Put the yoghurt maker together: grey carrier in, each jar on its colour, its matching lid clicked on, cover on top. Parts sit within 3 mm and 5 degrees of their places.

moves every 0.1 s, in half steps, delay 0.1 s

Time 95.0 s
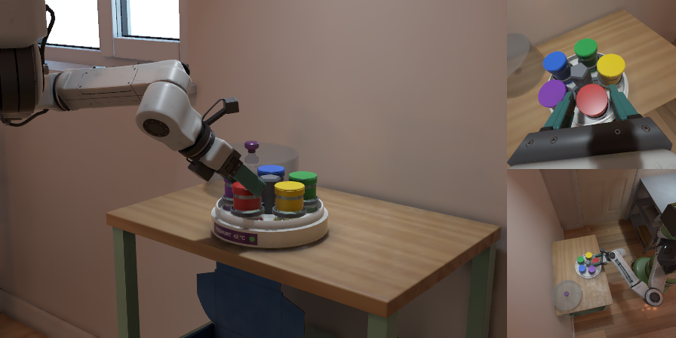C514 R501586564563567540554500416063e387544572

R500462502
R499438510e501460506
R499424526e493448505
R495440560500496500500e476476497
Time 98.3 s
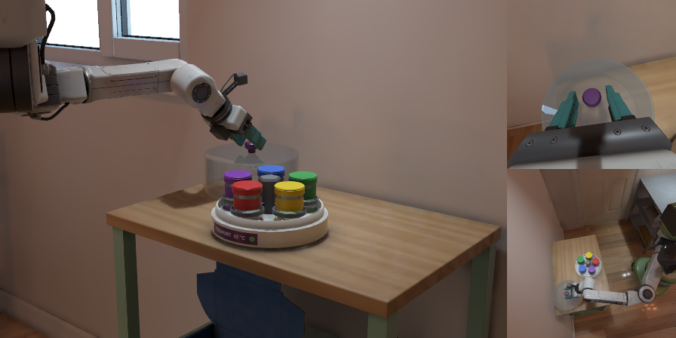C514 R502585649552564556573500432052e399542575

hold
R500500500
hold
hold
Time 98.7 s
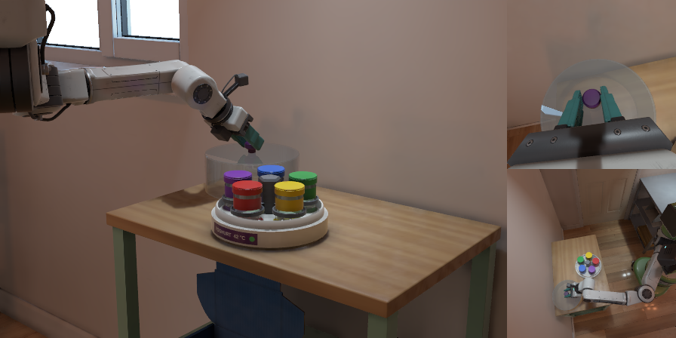C514 R502585649552564556574500432033e399542575

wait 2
R500480500
R500458500
R500424500
R500402496
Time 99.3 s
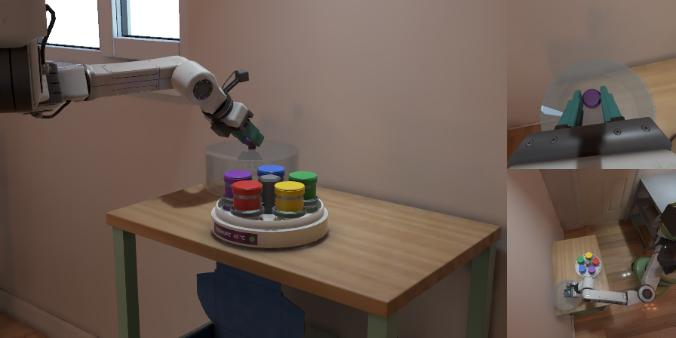C514 R502582649552565556574500432033e399540576

R502394482e495460505
R505400462e492478501
R508424433e490494499
R513450409e484502496
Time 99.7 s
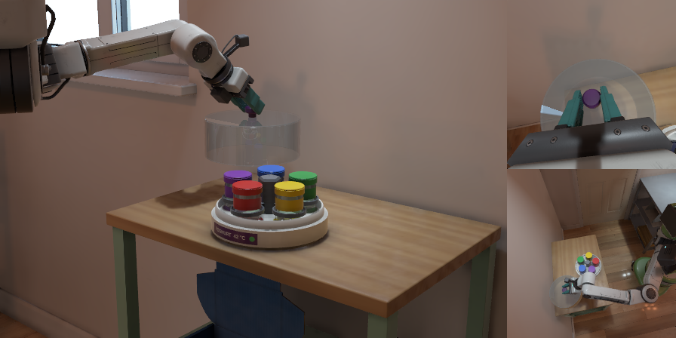C514 R502561645552565556574500432033e398533577

R515476395e490508497
R516488389500498500500e494508497
R516494387e498500500
R516494385
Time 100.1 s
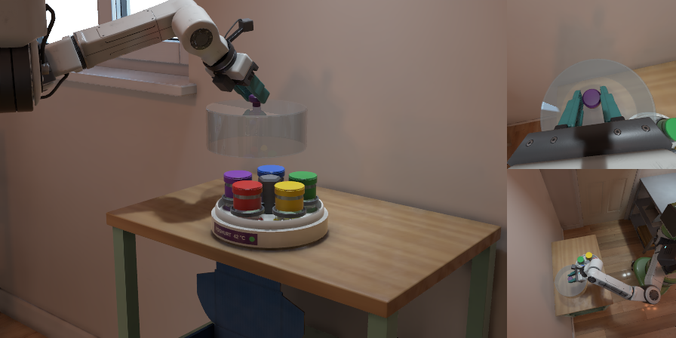C514 R505554627552564557574500433033e395534576

R514496385500500500500e516506502
R516494385e528508503
R516494387
R516494389
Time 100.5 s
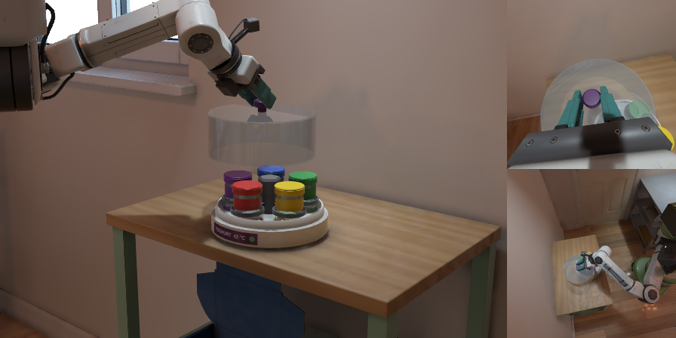C514 R508553604551564557575500433033e398534576

R514494399
R513496415500498500500
R509506445
R505514474
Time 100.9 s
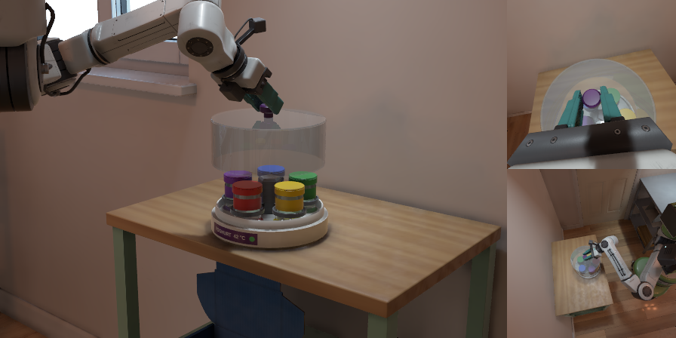C514 R511552580551564558575500434033e406532578

R501514492
R500508498
hold
R500500500
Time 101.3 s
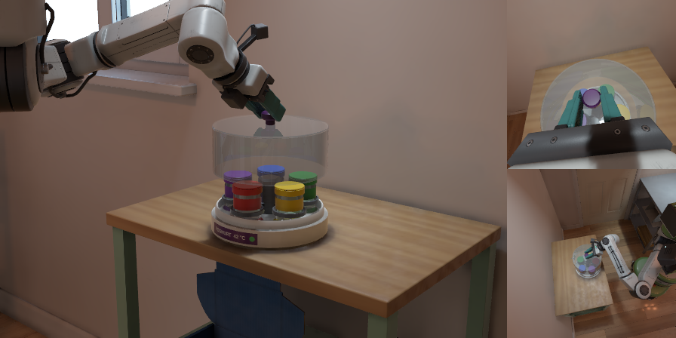C514 R511554577551564558575500434033e408533578

hold
hold
R500518498
R500538498
R498556498
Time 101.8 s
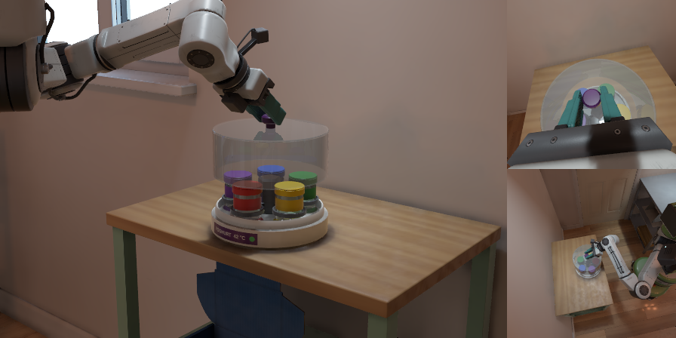C514 R512557577551564558575500434033e408534578

R498564498
R500558500
R498544500
R498530498
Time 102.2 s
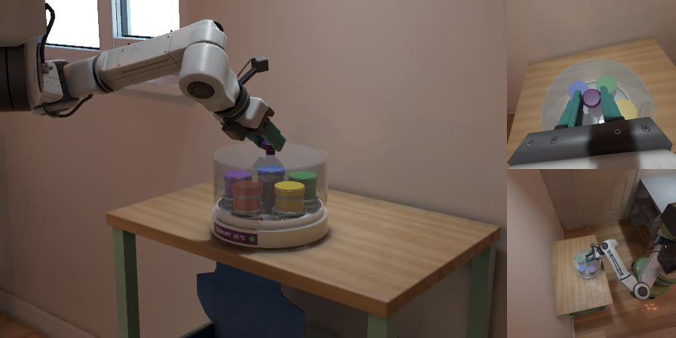C514 R512570577551564558575500434033e406541576

R500522498
R500516500
R500510500
hold
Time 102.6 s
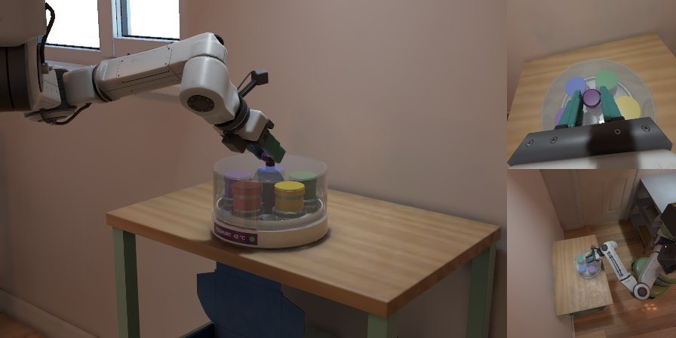C514 R511575577551564558575500434033e406545576

hold
hold
R500498500500502500513
hold
R498498500500500500500
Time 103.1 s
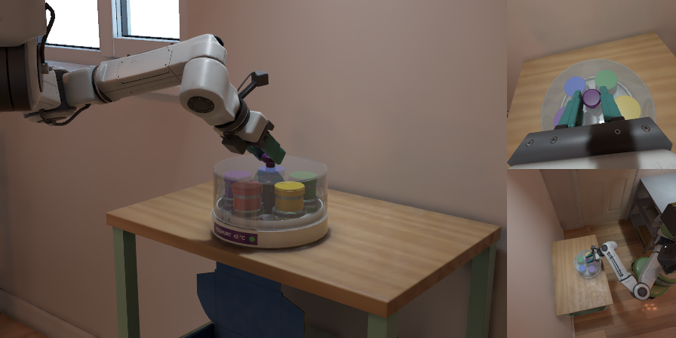C514 R512575577551564557575500433033e405545575

hold
hold
hold
R498490498
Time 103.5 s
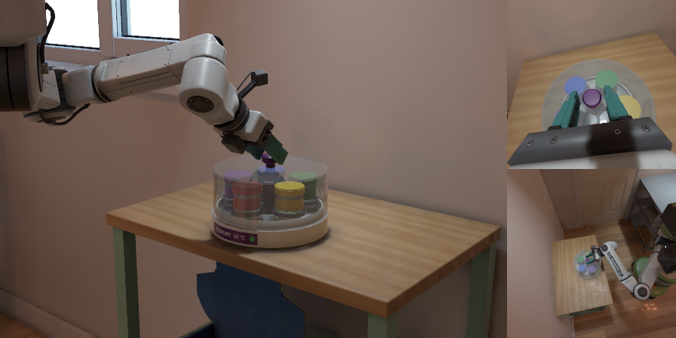C514 R511575577551564557575500434046e405545576

R495474493
R484452482500500500524
R472432466
R463426457
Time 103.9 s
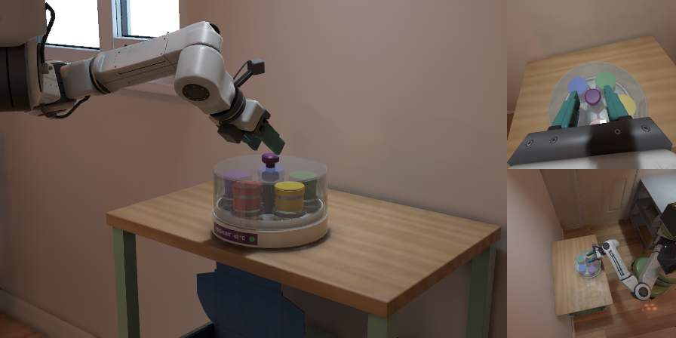C514 R510570575551564557575500434046e405542576

R459436453
R463452459
R473468473
R486482484
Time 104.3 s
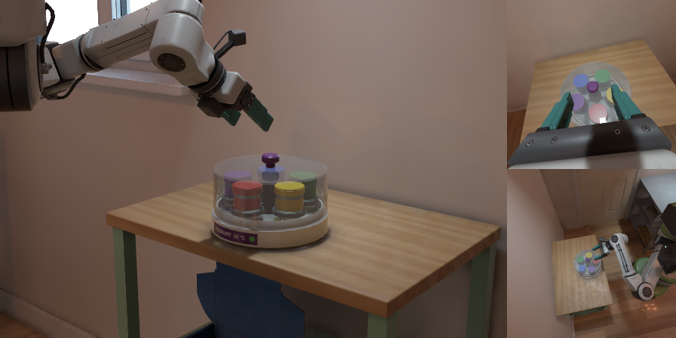C514 R501555565551564557575500434070e404534577

R493490491
hold
hold
R500498500
hold
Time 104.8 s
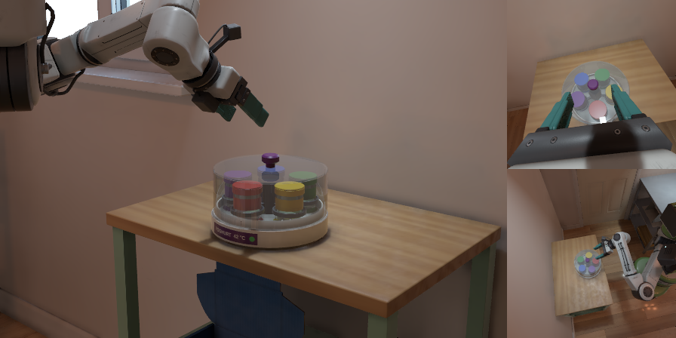C514 R500554563551564557575500434070e404532578

hold
hold
hold
hold
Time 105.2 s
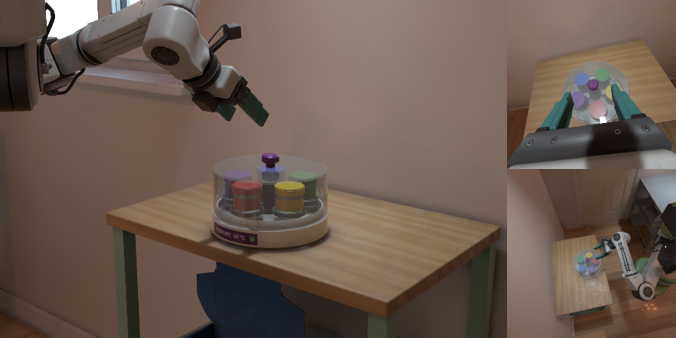C514 R500553563551564557575500434070e404532578

hold
hold
hold
hold
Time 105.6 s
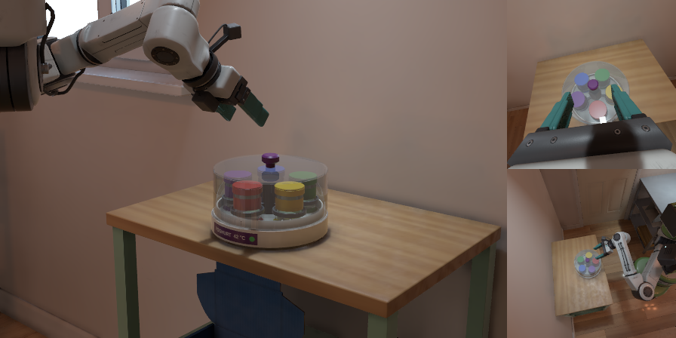C514 R500553563551564557575500434070e404532578

done
